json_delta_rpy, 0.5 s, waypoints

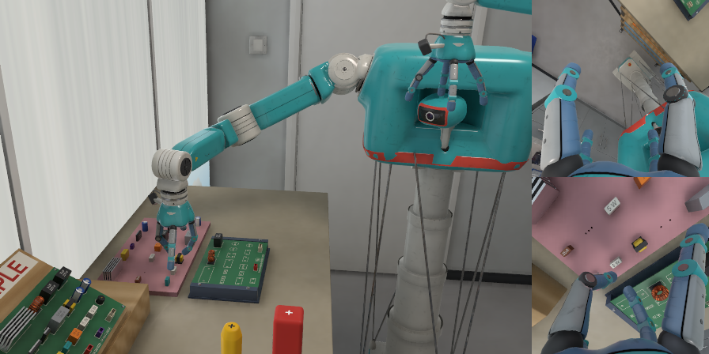R 430 -623 926, 0 1 -100, -20 98 1, 17, tips 0 -15 123, 96 0 109, 0 15 123, -96 0 109. L 350 -56 1304, 0 0 -100, 0 -100 0, 126, tips 0 73 123, 73 0 123, 0 -73 123, -73 0 123. Base. Camera 1424 -225 1512, -92 -17 -35, -19 98 2

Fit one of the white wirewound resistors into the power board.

{"right": {"position": {"x": 2.5, "y": -13.0, "z": -22.6}, "rotation": {"roll": -0.6, "pitch": -0.1, "yaw": -6.0}, "grip": 0.13, "thumb": {"thumb_x": 0.0, "thumb_y": 0.7, "thumb_z": 0.0}, "index": {"index_x": 0.7, "index_y": 0.0, "index_z": -0.4}, "middle": {"middle_x": 0.0, "middle_y": 0.5, "middle_z": 0.0}, "ring": {"ring_x": 0.7, "ring_y": 0.0, "ring_z": 1.0}}, "left": {"position": {"x": 0.0, "y": 0.2, "z": -0.1}}}
